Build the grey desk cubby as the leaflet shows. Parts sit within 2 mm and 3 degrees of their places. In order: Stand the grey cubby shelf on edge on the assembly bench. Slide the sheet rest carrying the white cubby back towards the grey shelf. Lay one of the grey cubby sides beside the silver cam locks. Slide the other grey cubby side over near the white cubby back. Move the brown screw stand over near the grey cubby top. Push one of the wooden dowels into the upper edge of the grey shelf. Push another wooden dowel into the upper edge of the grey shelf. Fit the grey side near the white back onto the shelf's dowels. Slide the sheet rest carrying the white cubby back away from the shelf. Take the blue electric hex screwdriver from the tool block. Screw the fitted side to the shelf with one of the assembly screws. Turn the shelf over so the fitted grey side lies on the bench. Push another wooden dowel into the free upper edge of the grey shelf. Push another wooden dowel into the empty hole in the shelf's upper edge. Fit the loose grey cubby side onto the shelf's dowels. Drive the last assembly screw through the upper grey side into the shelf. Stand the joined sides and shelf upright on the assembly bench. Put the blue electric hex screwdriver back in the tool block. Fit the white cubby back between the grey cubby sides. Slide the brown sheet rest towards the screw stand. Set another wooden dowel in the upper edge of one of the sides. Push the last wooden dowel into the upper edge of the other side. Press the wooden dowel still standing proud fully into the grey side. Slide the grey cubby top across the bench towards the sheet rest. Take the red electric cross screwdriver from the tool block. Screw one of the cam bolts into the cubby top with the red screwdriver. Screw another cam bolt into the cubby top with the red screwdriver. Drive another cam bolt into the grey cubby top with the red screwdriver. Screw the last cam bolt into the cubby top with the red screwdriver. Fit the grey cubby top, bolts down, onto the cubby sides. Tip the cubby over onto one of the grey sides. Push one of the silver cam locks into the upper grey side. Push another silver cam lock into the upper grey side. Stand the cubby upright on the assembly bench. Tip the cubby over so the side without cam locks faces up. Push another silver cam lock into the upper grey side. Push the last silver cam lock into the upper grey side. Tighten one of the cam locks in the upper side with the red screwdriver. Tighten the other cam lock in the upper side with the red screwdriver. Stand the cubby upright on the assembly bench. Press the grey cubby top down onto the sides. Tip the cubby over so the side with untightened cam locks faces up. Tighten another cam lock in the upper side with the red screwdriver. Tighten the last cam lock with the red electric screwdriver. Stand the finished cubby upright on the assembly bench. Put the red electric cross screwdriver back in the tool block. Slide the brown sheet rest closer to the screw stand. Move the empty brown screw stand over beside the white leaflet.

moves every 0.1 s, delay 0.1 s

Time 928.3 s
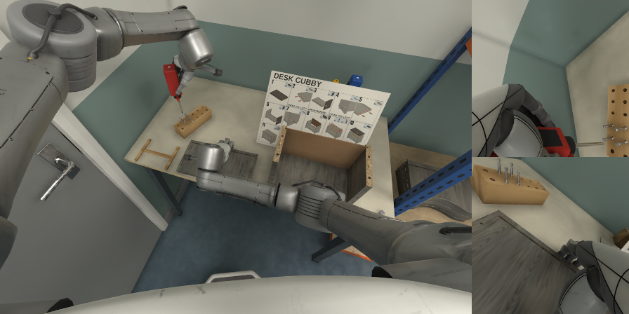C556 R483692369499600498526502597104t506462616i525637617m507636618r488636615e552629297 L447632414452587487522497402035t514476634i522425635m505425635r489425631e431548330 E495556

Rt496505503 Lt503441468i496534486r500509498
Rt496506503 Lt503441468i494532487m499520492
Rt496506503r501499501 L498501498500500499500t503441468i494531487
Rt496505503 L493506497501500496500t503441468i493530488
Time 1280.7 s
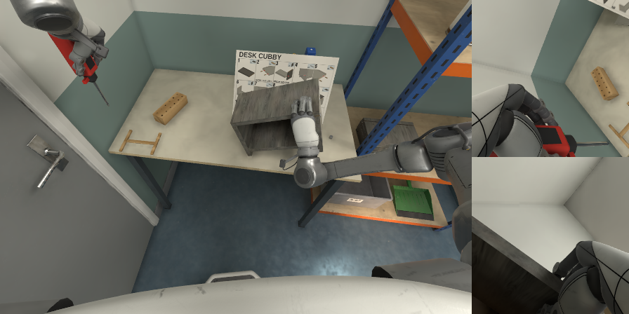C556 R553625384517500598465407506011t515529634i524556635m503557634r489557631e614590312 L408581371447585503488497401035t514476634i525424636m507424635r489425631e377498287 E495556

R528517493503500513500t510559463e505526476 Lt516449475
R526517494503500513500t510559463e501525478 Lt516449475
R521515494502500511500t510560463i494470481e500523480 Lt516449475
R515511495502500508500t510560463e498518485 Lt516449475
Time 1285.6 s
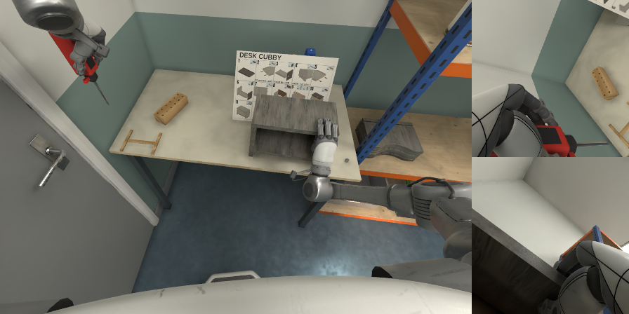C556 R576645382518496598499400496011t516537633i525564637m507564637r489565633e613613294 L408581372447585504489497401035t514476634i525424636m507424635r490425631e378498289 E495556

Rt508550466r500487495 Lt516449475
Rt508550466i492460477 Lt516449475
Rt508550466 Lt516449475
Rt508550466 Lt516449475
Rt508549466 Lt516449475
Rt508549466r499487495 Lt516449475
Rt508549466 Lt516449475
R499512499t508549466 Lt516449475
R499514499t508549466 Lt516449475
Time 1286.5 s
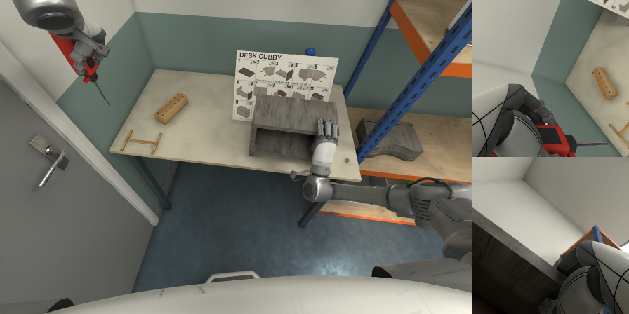C556 R576645382518496598499400496011t517539632i526565637m508566637r488566633e613614294 L408581372447585504488497401035t514476634i525424636m507424635r490425631e378498289 E495556

R499516500t508549466 Lt516449475
R499518500t508548467 Lt516449475
R499519500t507547467 Lt516449475
R499520500t507546468 Lt516449475
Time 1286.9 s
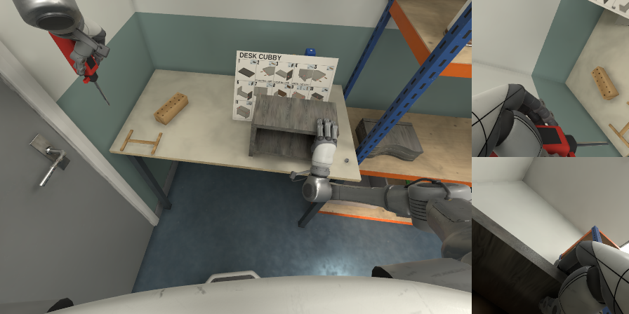C556 R576647382518495598499400495011t517542632i526569638m508569638r488569634e612615295 L408581372447585504489497401035t514476634i525424636m507424635r490425631e378498290 E495556

R499520500t507545468m497471486r501484494 Lt516449475
Rt507543469 Lt516449475
Rt506542470r500482493 Lt516449475
Rt506541470 Lt516449475
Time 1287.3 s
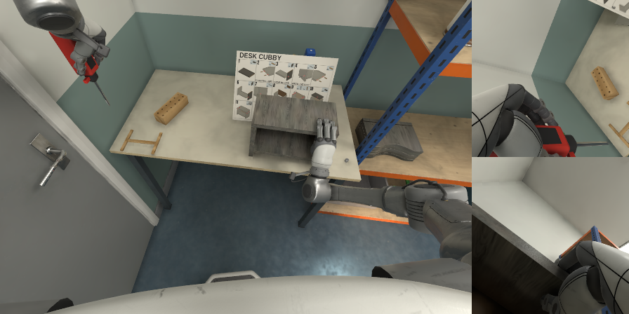C556 R576648382518495598499400495010t518546630i527573638m509573639r489574634e611616295 L408581372447585504489497401035t514476634i525424636m507424635r490425631e378499290 E495556

Rt506540470r499482493 Lt516449475
Rt506540471r500482494 Lt516449475
Rt506540471r500483494 Lt516449475
Rt506540471 Lt516449475
Rt506540471 Lt516449475
Rt506540471 Lt516449475
R499512501t506540471 Lt516449475
R499508501t506540471 Lt516449475
R498504501t506540470 Lt516449475
R498500501t506541470r500484494 Lt516449475
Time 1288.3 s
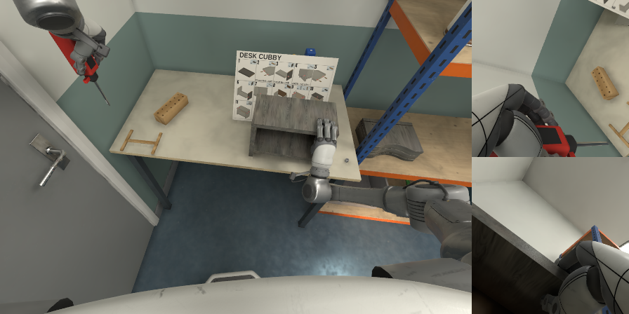C556 R576648382518496598499400496011t518546631i527573638m509573639r489574634e611615294 L408581372447585504488497401035t514476634i525424636m507424635r490425631e378498290 E495556

R498495501t506541469 Lt516449475
R499493501t507543469 Lt516449475
R499492500t507546467i492457478m497473487r500490496 Lt516449475
R499492499t508548467i492460479m497475488r500493498 Lt516449475
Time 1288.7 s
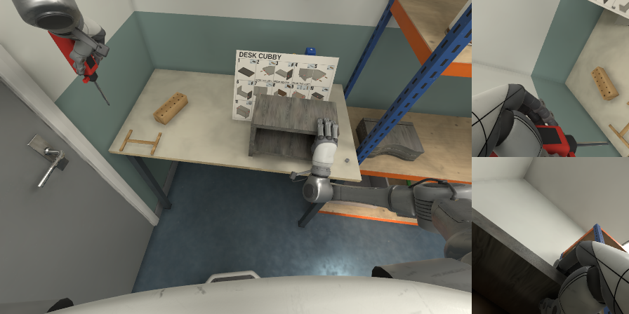C556 R575645381518498598499400498011t517540632i526567637m508567638r489568632e614613292 L408581371447585503488497401035t514476634i525424636m507424635r490425631e377498288 E495556

R499493499t508549466 Lt516449475
Rt508550466 Lt516449475
Rt508551466r500494498 Lt516449475
Rt509551465 Lt516449475
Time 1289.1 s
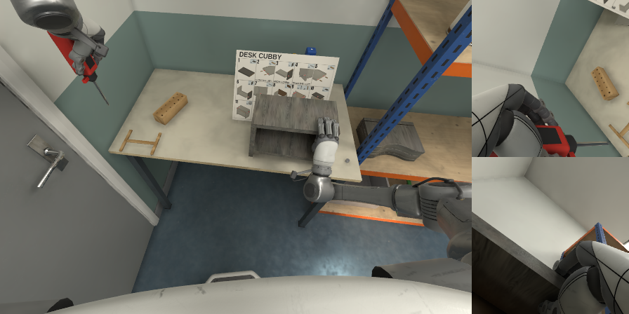C556 R575644380518500598500400500011t516537632i526564637m508564637r489566631e615612291 L408581371447585503488497401035t514476634i525424636m507424635r490425631e377498287 E495556

Rt509552465i493464480m497479489 Lt516449475
Rt509552465 Lt516449475
Rt509552465 Lt516449475
Rt509552464 Lt516449475
Rt509552464 Lt516449475
R500499499t509552464 Lt516449475
R500500499t510552464 Lt516449475
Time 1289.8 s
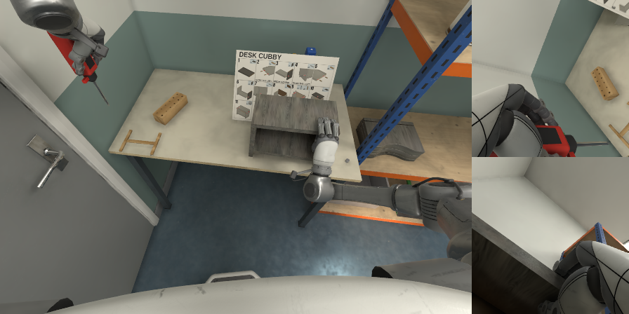C556 R575644380518500598500400500011t516536633i525563637m511564637r489565631e615612291 L408581371447585503488497401035t514476634i525424636m507424635r490425631e377498287 E495556

R500501498t510552465m495479489 Lt516449475
R500502498t510552464 Lt516449475
Rt510552464 Lt516449475
R500502499t510553463r499495499 Lt516449475
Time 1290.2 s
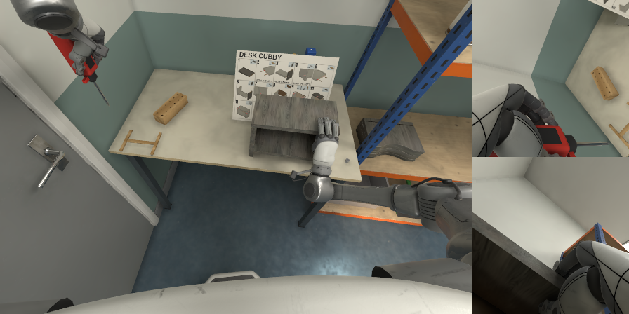C556 R575644381518499598500400499011t517537632i525564637m509565637r489566631e615612292 L408581371447585503488497401035t514476634i525424636m507424635r490425631e377498287 E495556

Rt510553462 Lt516449475
Rt510553462 Lt516449475
Rt510553462r500494498 Lt516449475
Rt510552462 Lt516449475
Rt510552462i493463480 Lt516449475
Rt510552463 Lt516449475
R497501499t510552463 Lt516449475
R486501500t510552463 Lt516449475
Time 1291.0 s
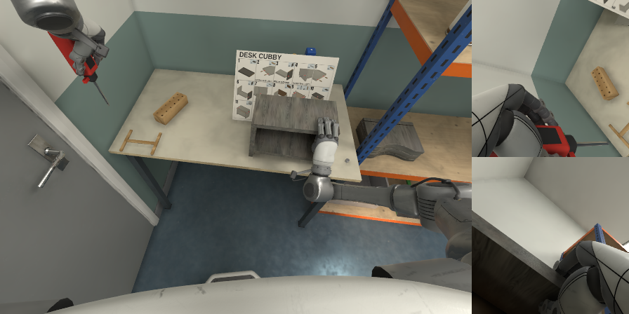C556 R575644381518499598499400499011t517538632i526564637m509565637r488566632e615612292 L408581371447585503488497401035t514476634i525424636m507424635r490425631e377498288 E495556

R473501502t510552462 Lt516449475
R462501504t510553461e477509512 Lt516449475
R458501504t510553462e474510513 Lt516449475
R457501504t510552462e472510512 Lt516449475
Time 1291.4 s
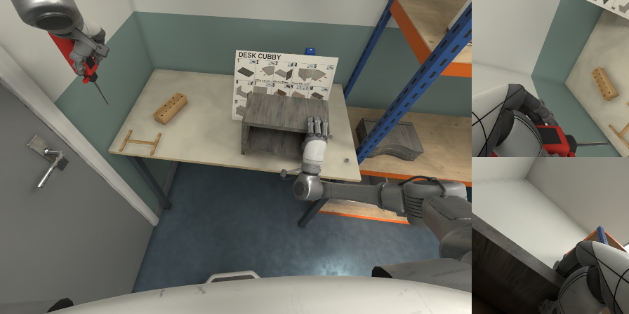C556 R565645382518498598500400498011t517538632i526564637m509565637r488566632e609615295 L408581371447584503488497401035t514476634i525424636m507424635r490425631e377498288 E495556

R458501503t511553461e472510510 Lt516449475
R459501503t511553461e472510510 Lt516449475
R459501503t511553461e471510510 Lt516449475
R459501503t511553461e470509509 Lt516449475
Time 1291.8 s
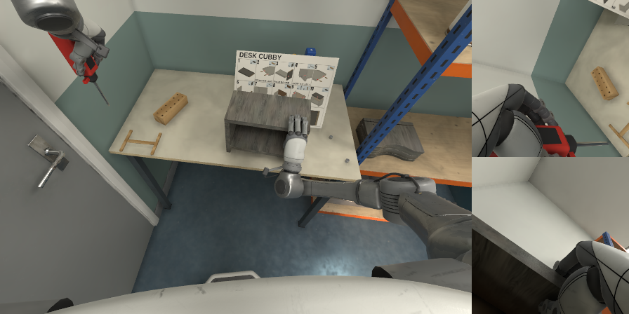C556 R549645384519498598499400498011t517538632i526564637m509565637r488566632e599618299 L408581371447585503488497401035t514476634i525424636m507424635r490425631e377498288 E495556

R459501503t511552461r500495499e468508508 Lt516449475
R458501503t511553461i493463480e467508508 Lt516449475
R458501503t511552461e466507507 Lt516449475
R458501503t511552461r501494498e466507506 Lt516449475
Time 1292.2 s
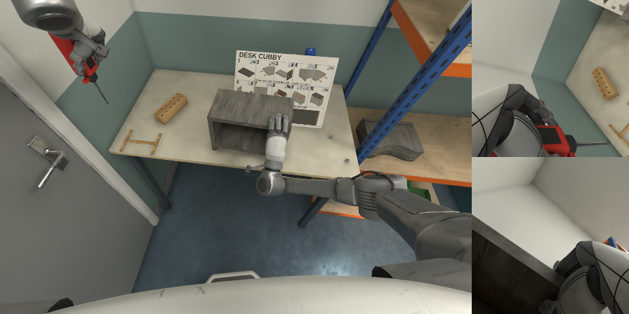C556 R534645386519498598500400498011t517538632i526565637m509565637r488567632e587622302 L408581371447585503488497401035t514476634i525424636m507424635r490425631e377498288 E495556

R460500503t511553461e465505506 Lt516449475
R462500503t511552461e466504505 Lt516449475r500509498
R465500503t511552462e467503504 Lt516449475
R469500502e471503503 Lt516449475
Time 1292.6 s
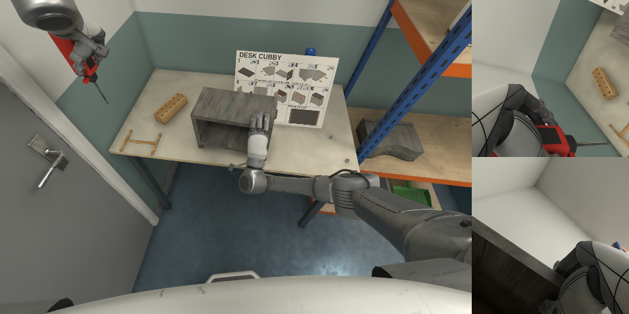C556 R519645388519498598499400498011t517538632i525565637m509565637r489566632e574624304 L408581371447585503488497401035t514476634i525424636m507424635r490425631e377498288 E495556

R474500501t511552461e476502502 Lt516449475
R480500500t511552461r500495499e481501501 Lt516449475
R486500500t511552462e486501500 Lt516449475
R492500499e491501500 Lt516449475
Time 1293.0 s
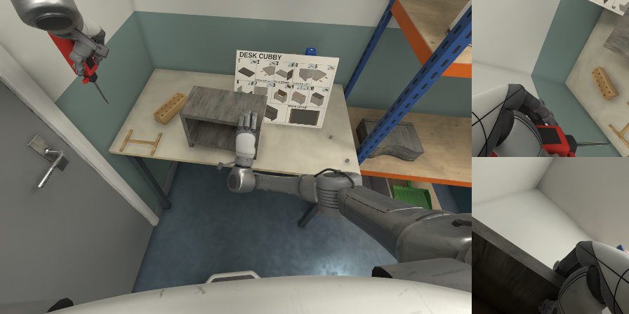C556 R510645389519498598499400498011t517538632i525565637m509565637r489566632e564624305 L408581371447585503488497401035t514476634i525424636m507424635r490425631e377498287 E495556

Re496500500 Lt516449475
Rt511553461r500494498 Lt516449475
Lt516449475
Lt516449475
Lt516449475
R499501498 Lt516449475
R498504498499498500500 Lt516449475
R498508498499497500500t511553460i493464481m496477489r500495499 Lt516449475
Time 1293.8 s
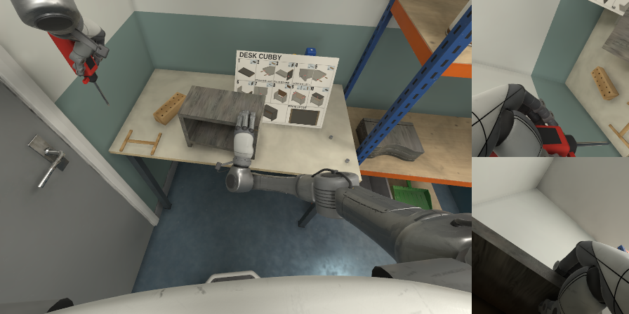C556 R508645389519499598499400499011t517538632i525565637m509565637r489566632e563624305 L408581371447585503488497401035t514476634i525424636m507424635r490425631e377498287 E495556

R498512498 Lt516449475
R498515498 Lt516449475
R497517498t507547469i492458477m493474487r500487495 Lt516449475
R497518498t507545469i491456476m493472486 Lt516449475
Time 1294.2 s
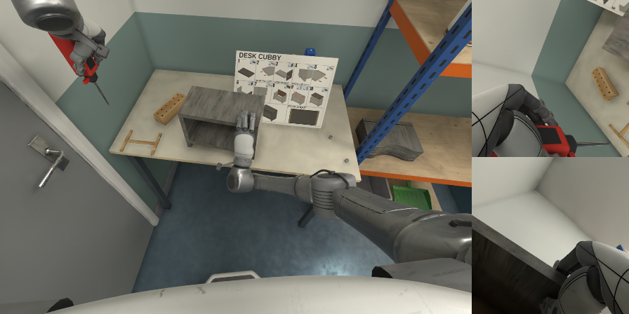C556 R508646390517497598500400497010t517542631i527568638m512569638r489570633e560625305 L408581371447585504489497401035t514476634i525424636m507424635r490425631e377498289 E495556

R497519498t507544470r500485494 Lt516449475
R498520498t506542470 Lt516449475
R498519498t506540471m499467484r501484494 Lt516449475
Rt506538472m499465484r501484494 Lt516449475
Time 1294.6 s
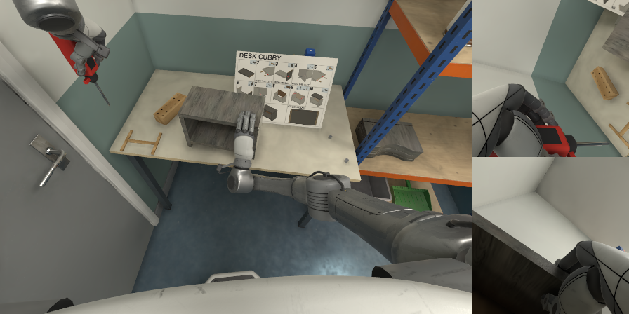C556 R508649391517495598499400496011t519548630i526575639m506575640r488575634e557626305 L408581372447585504489497401035t514476634i525424636m507424635r490425631e377499290 E495556

Rt505537473r501484495 Lt516449475
Rt505536473r500484495 Lt516449475
R497511498t505536473r500485495 Lt516449475
R497507498t505536473 Lt516449475
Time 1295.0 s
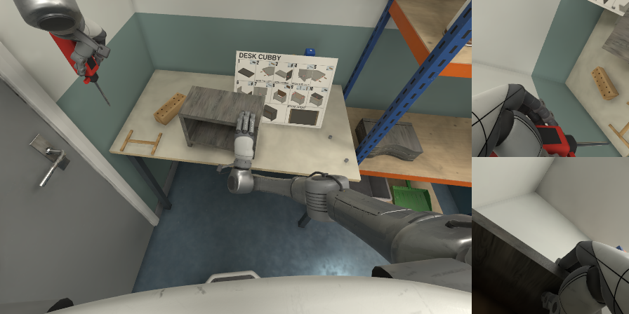C556 R508649391517495598499400496010t519550629i526577639m507577640r488578633e557626305 L408581372447585504489497401035t514476634i525424636m507424635r490425631e377499290 E495556

R497503499t505536473 Lt516449475
R497499499t505537473r501487496 Lt516449475
R498497498497499501500t505538472 Lt516449475
R498496499t506540471 Lt516449475
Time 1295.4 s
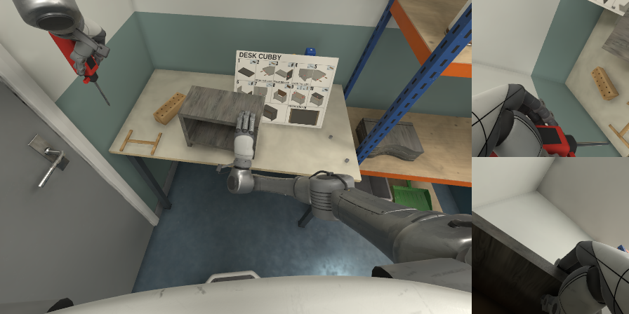C556 R508647390517497599499400498011t518546630i526573638m507573640r488574632e560625304 L408581372447585503488497401035t514476634i525424636m507424635r490425631e377498289 E495556

R498497499t507542469i492453477m499469485 Lt516449475
R498497499t507544468i492455477 Lt516449475
Rt507544469i492456478m499472486r500493498 Lt516449475
Rt507544469 Lt516449475
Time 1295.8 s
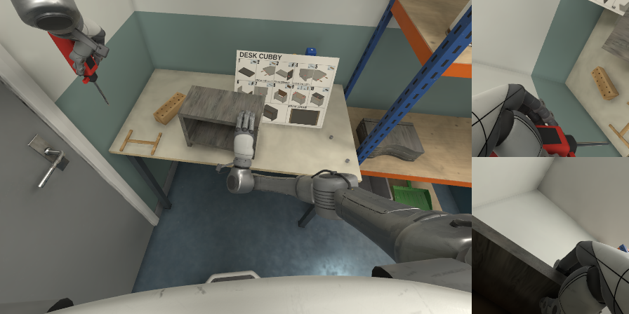C556 R508646389517499599499400499011t518543631i526569638m505570639r489571631e562625304 L408581371447585503488497401035t514476634i525424636m507424635r490425631e377498287 E495556

Rt507545468i492457478 Lt516449475
Rt508545468m492473487 Lt516449475
R501497499500500500500t508546468r500493498 Lt516449475
Rt508546467 Lt516449475
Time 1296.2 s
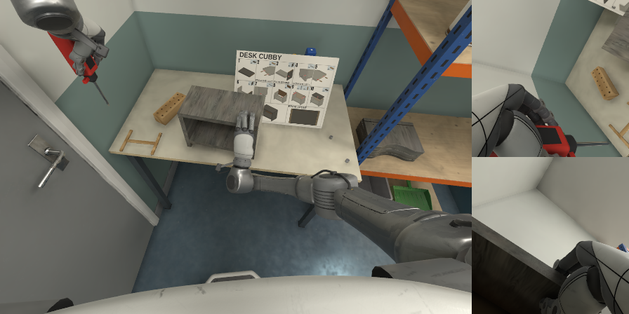C556 R508646389517499599500400499011t517542631i526569638m511569639r489571631e562625304 L408581371447585503488497401035t514476634i525424636m507424635r490425631e377498287 E495556

Rt508546467 Lt516449475
Rt509547467 Lt516449475
R502497498500500500500t509547467 Lt516449475
Rt509547467 Lt516449475
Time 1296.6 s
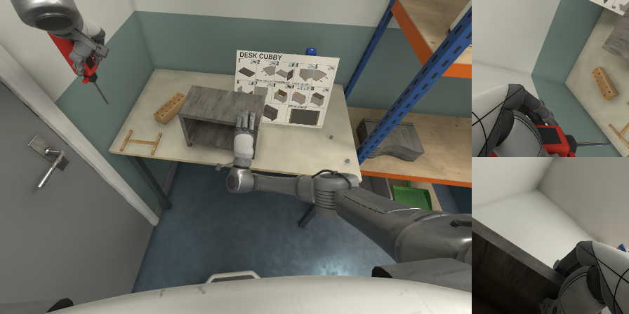C556 R508646389517499599500400499011t517541631i526568638m510569639r489570631e563625304 L408581371447585503488497401035t514476634i525424636m507424635r490425631e378498287 E495556

Rt509547466i492459479 Lt516449475
Rt509547466 Lt516449475r499509497
R502499498t509545470i493463482m496475488r500495499 Lt516449475
Rt504523490i497482494m497489496r500498499 Lt516449475
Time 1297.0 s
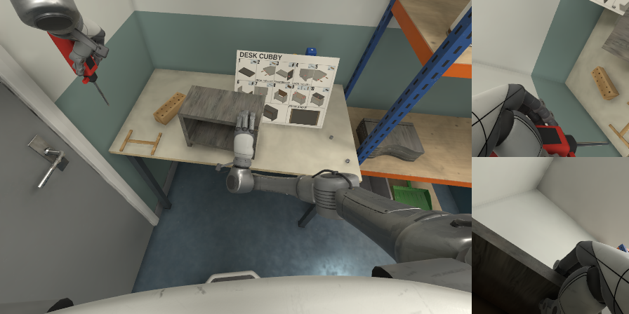C556 R508646389517499599500400499011t517541631i526567638m510568639r489569631e563625304 L408581371447585503488497401035t514476634i525424636m507424635r489425631e378498287 E495556

Rt500500501i500501500m499500500r500501500 Lt516449475r500508498
Rt500499500m498501500 Lt516449475
Ri500501500m500501500r500501500 Lt516449475
Rt500501499i500501500r500501500 Lt516449475
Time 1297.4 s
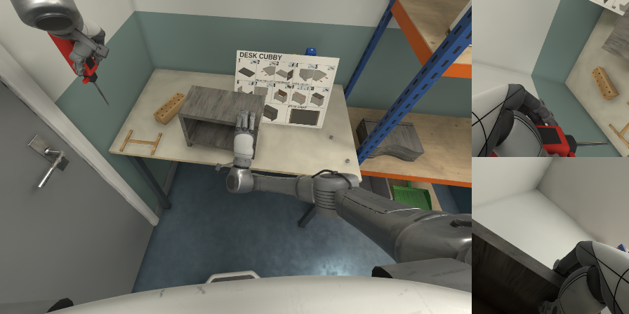C556 R508646389517499599500400499015t517538632i526569638m511570639r489571631e563625304 L408581371447585503488497401035t514476634i525424636m507424635r489425631e378498287 E495556

Rt500500499i499502499m499502499r500502500 Lt516449475
Rt499495500i499505499m499505498r500505500 Lt516449475
R501499499t498489501i499507498m497507497r500509500 Lt516449475
Rt497486502i499507499m497507498r500511500 Lt516449475
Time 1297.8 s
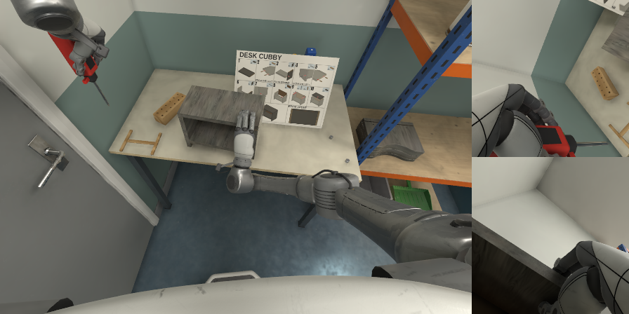C556 R508646389517499599500400499021t516535632i525573637m510573638r489574631e563625304 L408581371447585503488497401035t514476634i525424636m507424635r489425631e378498287 E495556

Rt498486502i500507499m498506499r500511500 Lt516449475
Rt498490501i500506499m499505499r500509500 Lt516449475
Rr500505500 Lt516449475
Rt500499500i500501500r500501500 Lt516449475
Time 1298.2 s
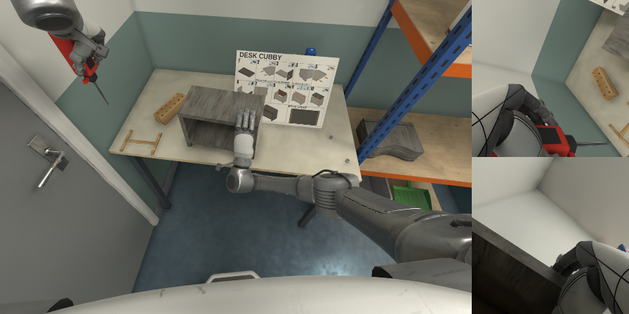C556 R508646389517499599500400499045t514520634i525581635m507581636r489587631e563625304 L408581371447585503488497401035t514476634i525424636m507424635r489425631e378498287 E495556

Rr500499500 Lt516449475
Rr500498500 Lt516449475
Rr500497500 Lt516449475
Rr500497500 Lt516449475
Rr500497500 Lt516449475
R501499498r500497500 Lt516449475
R499501487499499500500 Lt516449475
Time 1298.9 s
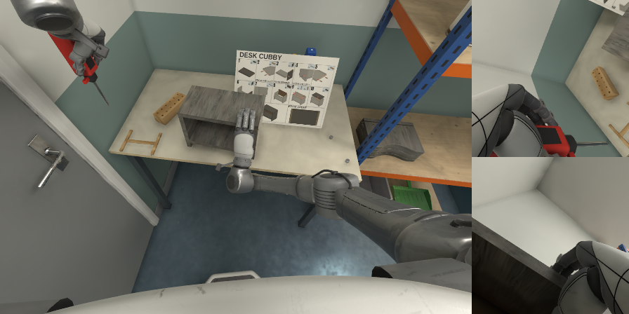C556 R508646389517499599500400499046t514520634i525581636m507582635r489584631e563625304 L408581371447585503488497401035t514476634i525424636m507424635r489425631e378498287 E495556

R496503472 Lt516449475
R492504458500499498500 Lt516449475
R487503451500499496500e506513481 Lt516449475
R481505458500498491500e502512483 Lt516449475
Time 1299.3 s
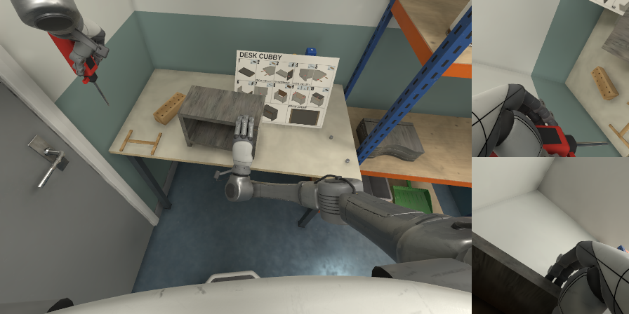C556 R506647379516500599499400500046t514520634i525581636m507582635r489582631e566627301 L408581371447585503488497401035t514476634i525424636m507424635r489425631e378498287 E495556

R477508470500497486500 Lt516449475
R474510481501496482500 Lt516449475
R472510485500495480500 Lt516449475
R473510485500495480500 Lt516449475
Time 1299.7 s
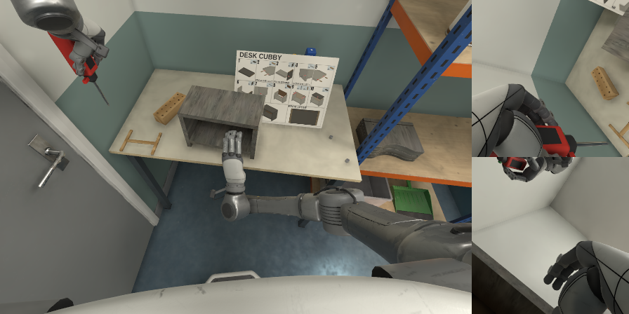C556 R497650366512497599481402500046t514520634i525581636m507582635r489582631e566630296 L408581371447585503488497401035t514476634i525424636m507424635r489425631e378498288 E495556

R473510484500495481500 Lt516449475
R474509483500495481500 Lt516449475
R473509482500496481500 L502497498t516449475
R473510481500496481500 L509493501501498500500t516449475
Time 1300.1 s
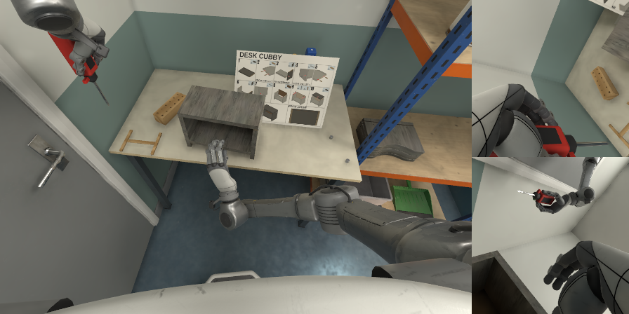C556 R485655360505495600454411497046t514520634i525581636m507582635r489582631e564630297 L408581371447585503488497401035t514476634i525424636m507424635r489425631e378498287 E495556

R473511479500496481500 L519487505501496500500t516449475
R473512478500496481500 L528481508500494500500t516449475
R474512477500496481500 L533478508500492501500t516449475
R473511477500496481500 L532479508500492501500t516449475
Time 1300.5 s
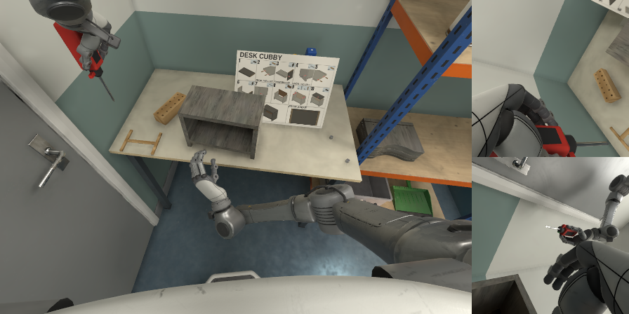C556 R473660351498493600432427494046t514520634i525581636m507582635r489582631e562630297 L414577373447585501493497400035t514476634i525424636m507424635r489425631e383496292 E495556

R472511477500496481500e491499502 L527482506500494500500t516449475
R471510477500496480500e489498502 L521484505501495500500t516449475
R470509476500496480500e489499501 L515487503501496500500t516449475
R470507477500496481500 L510492502t516449475
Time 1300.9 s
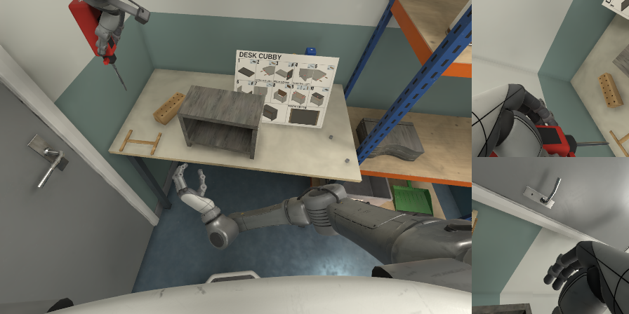C556 R460665342491494599415449490046t514520634i525581636m507582635r489582631e558630297 L424570376447585496503497400035t514476634i525424636m507424635r489425631e392493298 E495556

R469507477500496481500 Lt516449475
R470506478500496481500 Lt516449475
R470506478500496482500 L501498498t516449475
R473506480500496483500 Lt516449475
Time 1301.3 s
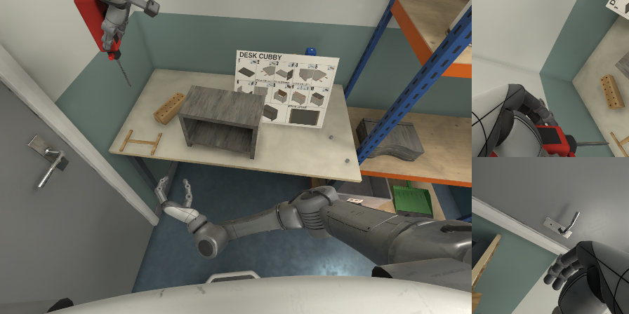C556 R447668333485496599405474485046t514520634i525581636m507582635r489582631e553631295 L427569377447585495505498400035t514476634i525424636m507424635r489425631e395492299 E495556

R477505482500496485500 Lt516449475
R483504486499497488500 Lt516449475
R487502489499498491500 Lt516449475
R492501493500498495500 Lt516449475
